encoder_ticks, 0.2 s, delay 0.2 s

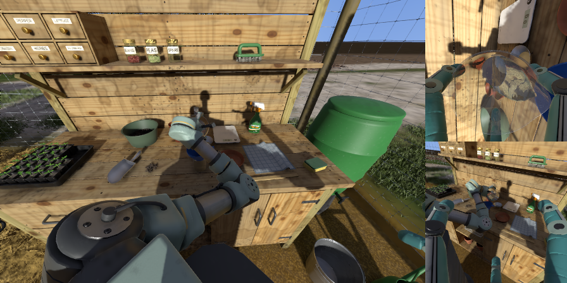R joints 60 33 0 144 -113 100 -71, 343 -85 402, 31 93 -21, 84 -38 -40, 142, tips 0 -82 147, 71 41 147, -71 41 147. L joints 59 -11 60 129 122 112 135, 502 523 203, 72 51 -47, 9 -74 -67, 111, tips 0 65 147, 56 -32 147, -53 -31 147. Torso joints 406. Camera 92 58 558, 61 54 -58, 66 -75 0
2733,2419,2052,3686,764,3180,1235,142,0,-82,147,71,41,147,-71,41,147,2724,1927,2728,3511,3432,3328,3579,111,0,65,147,56,-32,147,-53,-31,147,406

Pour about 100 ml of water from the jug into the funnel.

2732,2420,2053,3686,764,3180,1235,142,0,-82,147,71,41,147,-71,41,147,2696,1912,2728,3538,3507,3279,3597,95,0,43,148,22,-9,143,-19,-12,142,406
